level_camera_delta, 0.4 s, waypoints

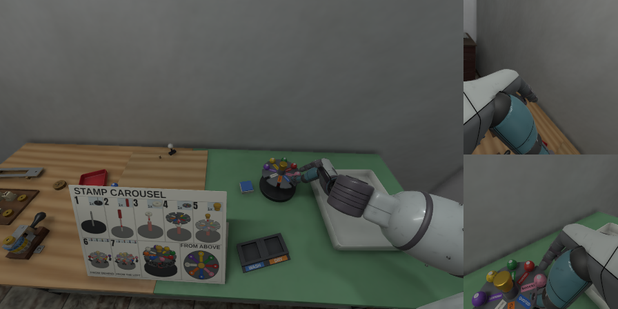R 257 557 455, -48 75 46, 71 3 70, 23, tips 21 28 153, 22 88 155, 9 54 90. L -590 118 232, 42 64 65, 86 -5 -51, 83, tips 21 14 152, 22 -126 154, 8 -54 93. Base. Head -13 45. Camera 677, 0 71 71, 100 0 0

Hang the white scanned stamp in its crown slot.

R500493500500500500499t500500500i500500500m499500503 L500500500500500500501t500500500i500496498m500500500 B500500500
